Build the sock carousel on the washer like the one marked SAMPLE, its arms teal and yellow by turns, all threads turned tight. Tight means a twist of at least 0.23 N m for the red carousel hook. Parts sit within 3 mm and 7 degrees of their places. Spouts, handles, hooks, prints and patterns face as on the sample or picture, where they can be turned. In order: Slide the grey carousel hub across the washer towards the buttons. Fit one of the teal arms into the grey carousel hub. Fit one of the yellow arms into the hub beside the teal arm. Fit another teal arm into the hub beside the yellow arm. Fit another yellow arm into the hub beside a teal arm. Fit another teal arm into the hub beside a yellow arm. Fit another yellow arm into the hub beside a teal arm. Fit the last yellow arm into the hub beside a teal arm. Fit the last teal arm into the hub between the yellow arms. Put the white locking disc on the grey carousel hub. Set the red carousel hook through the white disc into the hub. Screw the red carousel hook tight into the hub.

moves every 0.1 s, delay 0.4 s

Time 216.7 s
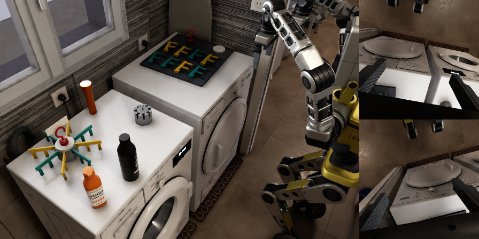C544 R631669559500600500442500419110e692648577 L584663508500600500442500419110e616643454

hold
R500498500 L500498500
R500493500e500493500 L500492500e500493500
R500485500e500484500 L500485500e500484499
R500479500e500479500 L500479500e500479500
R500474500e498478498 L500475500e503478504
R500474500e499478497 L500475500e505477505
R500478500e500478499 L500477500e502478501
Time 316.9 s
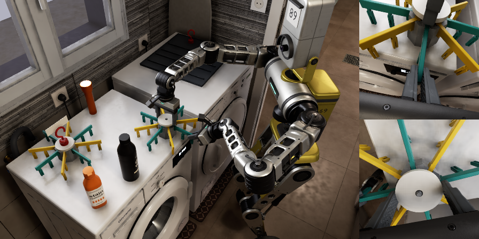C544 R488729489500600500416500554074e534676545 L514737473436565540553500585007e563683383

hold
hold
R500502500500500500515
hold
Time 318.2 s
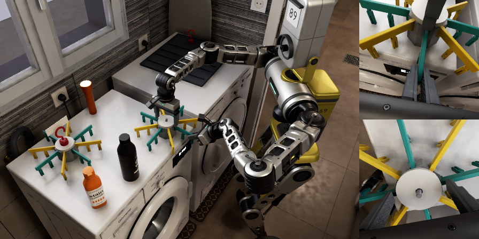C544 R488729490500600500416500554089e534677546 L514737473436565540553500585007e563683383

R510500556496518504500
R511501560496520504500
R512502562496521504500
R512502563497521504500
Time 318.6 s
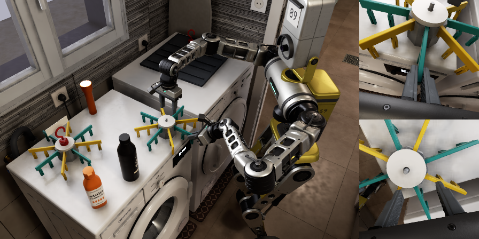C544 R491721501497600497424500565056e535672557 L514737473436565540553500585007e563683383

R511502564497521505500
R511502563498521505500
R511502563498521505500
R511502564499520505500
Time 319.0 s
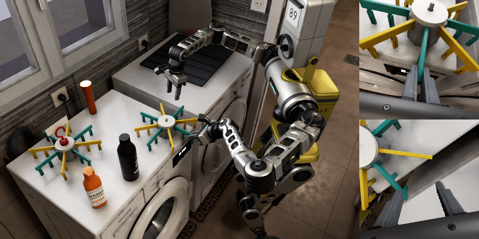C544 R495721527489599493447500585056e544673584 L514737473436565540553500585007e563683383

R511501564499520505500e545505530
R512501564500521506500e547504526
R512501564500521506500
R511502565501521506500
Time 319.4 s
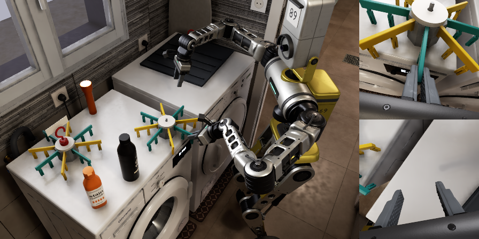C544 R500722554479598494476501597056e562676604 L514737473436565540553500585007e563683383

R511502565501521505500
R512502565501521505500
R512501565502521506500
R512501566503521506500
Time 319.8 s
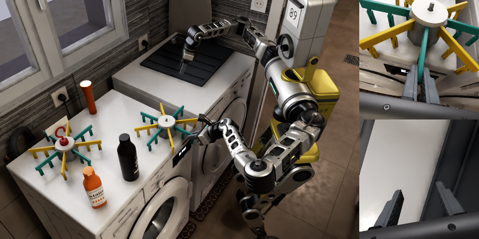C544 R504723578470595500502500600056e581679616 L514737473436565540553500585007e563683383

R512501565503521505500
R513501565503521505500
R513501566504521505500
R514501566504521505500
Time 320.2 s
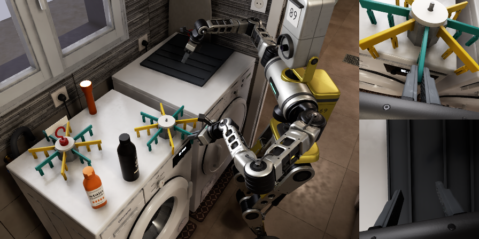C544 R510723610464592514537500593056e597682620 L514737473436565540553500585007e563683383

R514501565505520504500e506503500
R514501564505520504500e501503500
R513501561505520503500e496501500
R511503556505518503500
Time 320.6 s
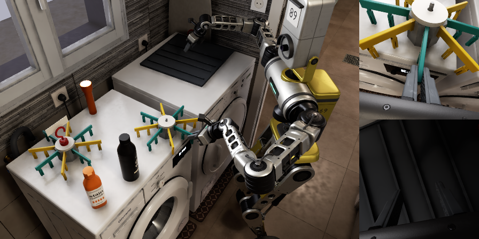C544 R515724638464588529564500577056e606683621 L514737473436565540553500585007e563683383

R507507546504513502500
R503510535503509501500
R499512523502505501500
R497511513
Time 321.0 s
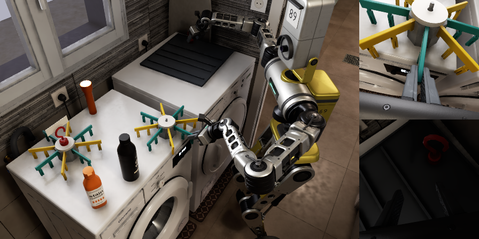C544 R521724665470584545584500555056e607683621 L514737473436565540553500585007e563683383

hold
hold
R499500499500500500500
hold
